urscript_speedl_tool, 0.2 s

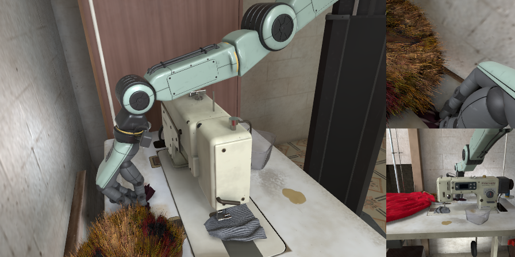R -158 428 494, 34 94 7, -91 35 -21, 0, tips 19 45 149, 28 61 150, 6 60 150, -16 58 146. Camera 449, -2 44 90, 100 5 0

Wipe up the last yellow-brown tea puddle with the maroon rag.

speedl(in_tool([-0.014, -0.046, 0.017, 0.22, -0.01, 0.02]), a=5)
rq_move(255)
set_thumb([0.000, 0.005, 0.000])
set_index([0.000, 0.000, 0.000])
set_middle([0.001, -0.008, -0.002])
set_ring([0.000, 0.000, 0.000])
